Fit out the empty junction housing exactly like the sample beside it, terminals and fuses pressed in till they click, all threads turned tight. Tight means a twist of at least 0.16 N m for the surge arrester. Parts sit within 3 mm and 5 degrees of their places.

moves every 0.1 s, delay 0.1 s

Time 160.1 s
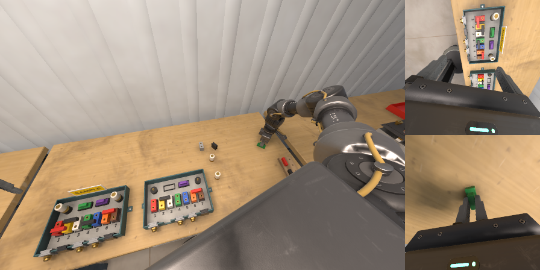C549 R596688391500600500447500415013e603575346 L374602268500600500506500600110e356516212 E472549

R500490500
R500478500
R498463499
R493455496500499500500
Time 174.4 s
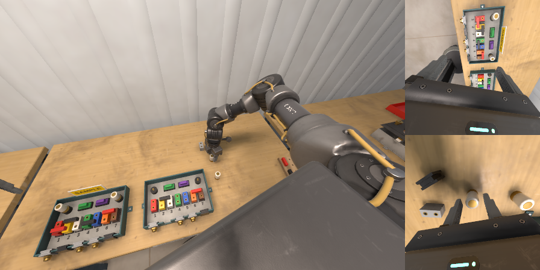C549 R515686364500600500548500412048e559574359 L374602268500600500506500600110e356516212 E472549

hold
R500499499500500500460
R500500500500500500460
R500500500500500500460
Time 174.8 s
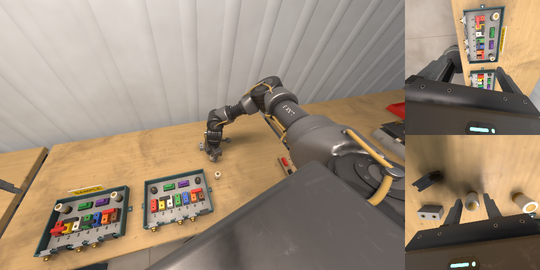C549 R514686364500600500548500412045e559574359 L374602268500600500506500600110e356516212 E472549

R500500500500500500460
R500500499500500500469
hold
R500498500
R500489500
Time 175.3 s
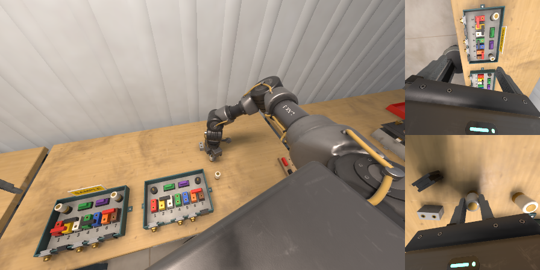C549 R514686364500600500548500412029e559574359 L374602268500600500506500600110e356516212 E472549

R499477500
R494464496500498500500
R488457492500495500500
R473467482500490500500e481478503
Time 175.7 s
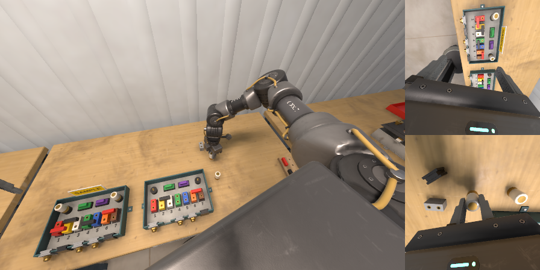C549 R512675363500600500550500414029e560567360 L374602268500600500506500600110e356516212 E472549

R458482474500484500500e461489501
R449495468500481500500e450497499
R447499467500480500500
R448500467500480500500
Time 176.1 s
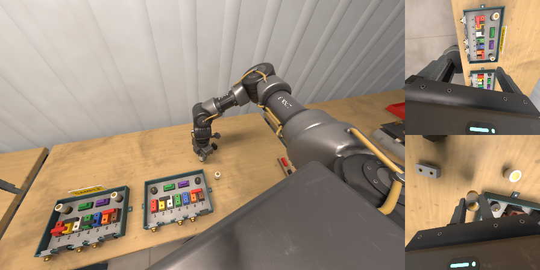C549 R495670351500600500569500428029e543564359 L374602268500600500506500600110e356516212 E472549

R448499468500480500500
R449500467500480500500
R449500467500480500500
R449500468500481500500
